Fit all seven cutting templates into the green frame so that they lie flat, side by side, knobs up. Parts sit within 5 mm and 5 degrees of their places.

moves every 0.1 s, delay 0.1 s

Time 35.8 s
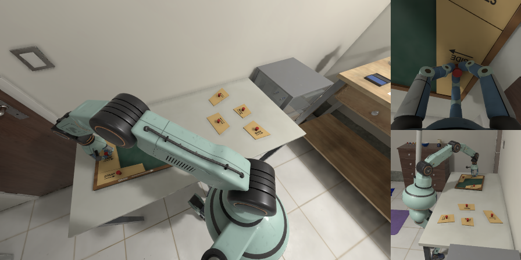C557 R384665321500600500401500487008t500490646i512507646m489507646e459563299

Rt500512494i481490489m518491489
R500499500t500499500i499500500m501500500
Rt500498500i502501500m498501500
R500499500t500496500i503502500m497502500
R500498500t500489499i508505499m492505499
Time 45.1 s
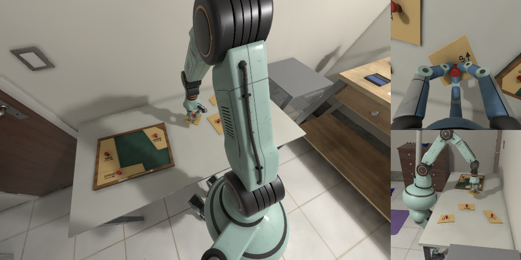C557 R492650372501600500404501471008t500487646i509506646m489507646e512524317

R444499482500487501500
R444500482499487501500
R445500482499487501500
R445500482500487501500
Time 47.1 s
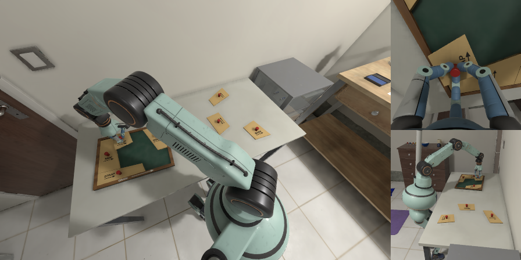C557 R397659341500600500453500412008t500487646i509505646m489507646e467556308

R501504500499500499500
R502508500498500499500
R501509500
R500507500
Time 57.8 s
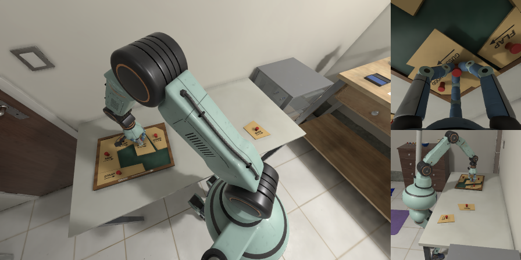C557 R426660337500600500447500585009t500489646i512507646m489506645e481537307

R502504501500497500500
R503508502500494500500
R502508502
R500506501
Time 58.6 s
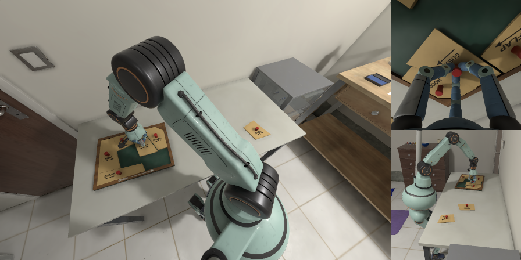C557 R427664338500600500443500582009t500489646i512507646m489506645e480539309

R497501507
R498500504
R499500501
R500501500t500519489i476484483m524488483
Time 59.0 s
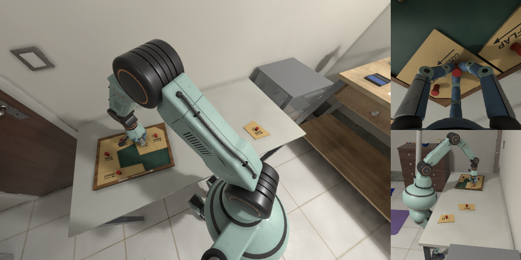C557 R426665340500600500443500582009t500489646i512507646m490507645e479540309

R500500500t500507497i491494496m509496496
Rt500499500i501500500m499500500
R500499500t500497500i502501500m498502500
Rt500495499i504502499m496502499
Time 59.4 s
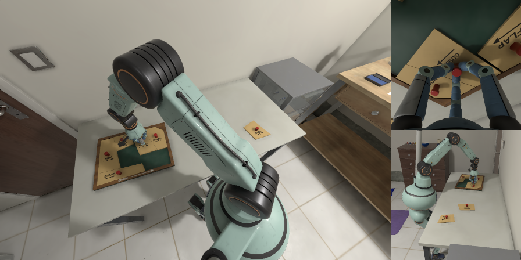C557 R426665340500600500443500582012t500487646i514508647m488507646e479540309

R500499500t500489500i509505500m491505500
R500498500i508505500
R500495500i505503501m494503501
R500491500i501501500
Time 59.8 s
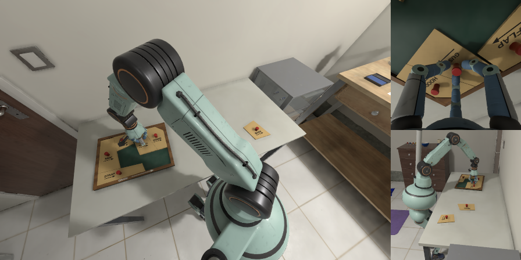C557 R426664340500600500443500582031t500477646i521512646m480512646e480540309

R500484500
R501478500
R505479501500501499500
R512482504500500499500
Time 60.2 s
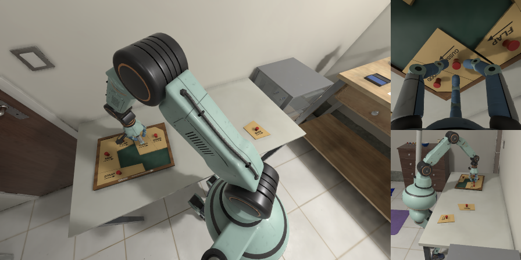C557 R427655341500600500443500582033t500475646i522513646m479512646e483535307

R527484509500493500500
R543485514500486500500
R552489517500481500500
R554493518500479499500
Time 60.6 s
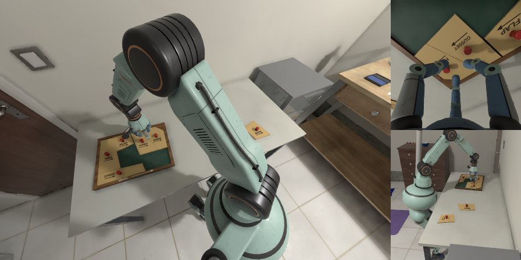C557 R440650345500600500432500573033t500475646i522513646m479512646e494527307

R554497518500479499500
R555499518500479499500
R554500518500480499500
R556501518500479499500
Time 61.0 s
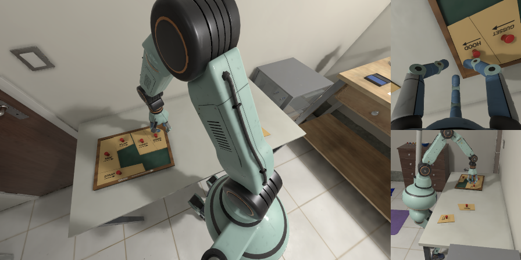C557 R464648352500600500413500548033t500475646i522513646m479512646e505522308

R554500517500479499500
R555500517500479499500
R555500518501479499500
R555500518501479499500
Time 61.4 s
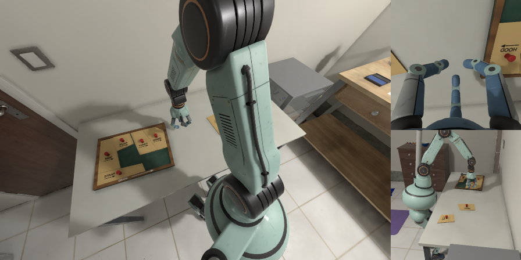C557 R488648360499600499402500519033t500475646i522513646m479512646e514519310

R555500518500479499500
R555501518500479499500
R554502518501479499500
R553503518501479499500
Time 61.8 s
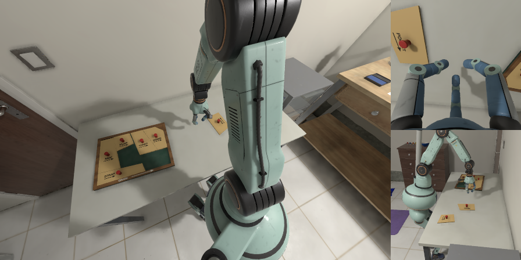C557 R512649367499600500401499488033t500475646i522513646m479512646e523519314

R550506517500481499500
R545509515500483499500
R537512512500485499500
R528514510501489499500
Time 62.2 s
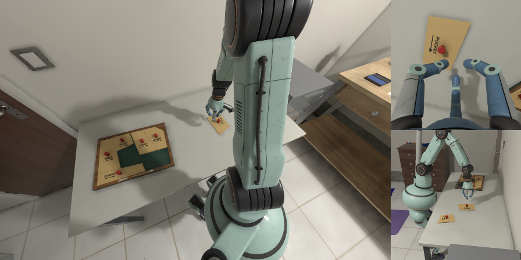C557 R533652374499600499408499461033t500475646i522513646m479512646e530522321

R516513506501494499500
R506509502
R501504500
R500501500
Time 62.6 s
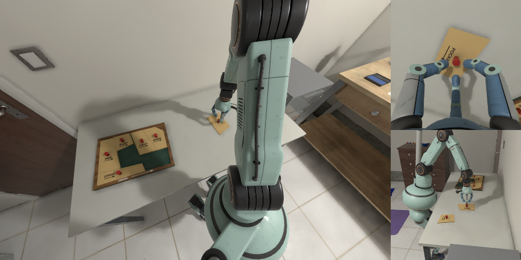C557 R539656376500600500411500454033t500475646i522513646m479512646e532524324

hold
hold
R499504500
R499508500
R499512500
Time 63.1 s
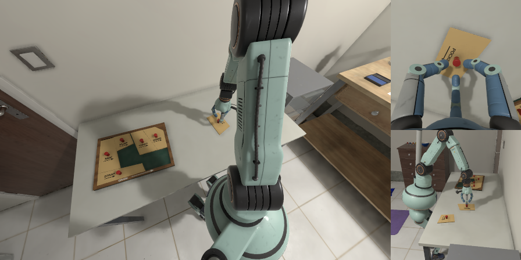C557 R539657376500600500411500454033t500475646i522513646m479512646e531525325

R499515501500499500500
R499516501
R499514500500500500500
R500509500
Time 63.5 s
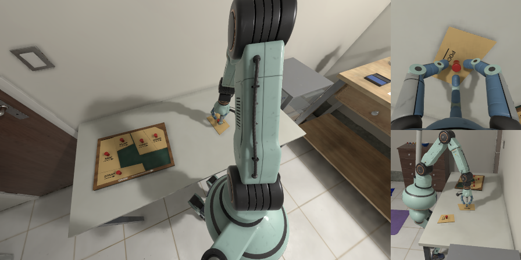C557 R539664376500600500412500453033t500475646i522513646m479512646e531529330

R500505500t500505500i496497500m504498500
R500502500
R500501500m504498500
Rt500505500i496498500m504498500
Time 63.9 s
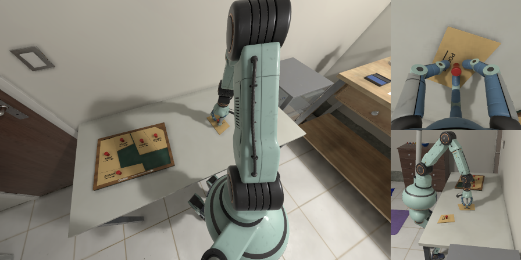C557 R538666376500600500412500453025t500480646i519511647m482511647e531529331

Ri496498500m504498500
Rt500504500i496498500m504497500
Rt500505500i496498500m504497500
Ri496498500m504497500
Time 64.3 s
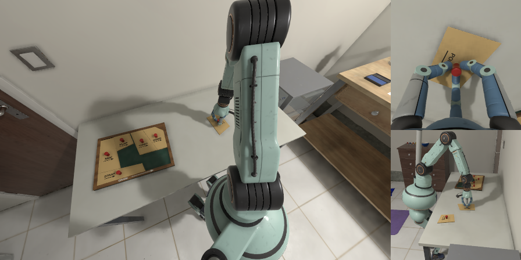C557 R539666376500600500412500453016t500484646i515508647m486508647e531529331

Rt500505500i495497500m505498500
Rt500505497i493496496m507496496
Rt500515491i481489487m519489487
Rt500523485i471483476m529483476
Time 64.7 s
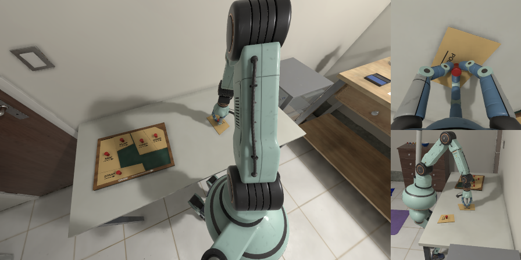C557 R539666376500600500412500453011t500487647i513508647m488507647e531529331

R500499500t500525483i469482473m531482473
R500494500i469482474m531483474
R500488499i470482475
R498483498500501500500t500524485
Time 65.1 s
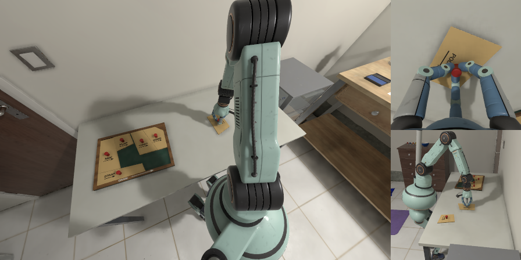C557 R539664376500600500412500453009t500489645i511508646m489506646e531528329

R493480495500504500500i470481475
R481475488500510500500
R470474479499517500500
R461480473500521500500
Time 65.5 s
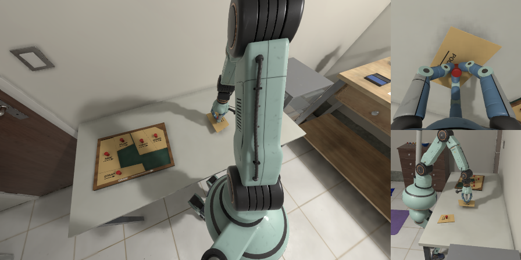C557 R533655372500600500407500464009t500489645i511507646m489506646e528521319

R457490471500523500500
R456496470499525501500
R455499470499526501500
R455500470500525501500
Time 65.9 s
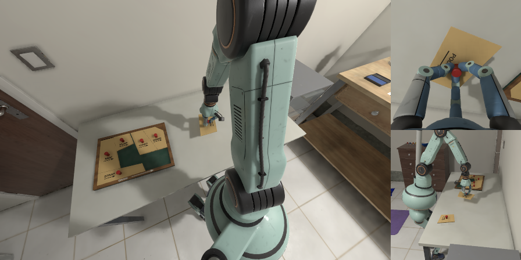C557 R514650360501600500400501499009t500489645i511507646m489506646e521516309

R455500470500525501500
R454501469499526501500
R455500469499525501500
R455500469499525501500
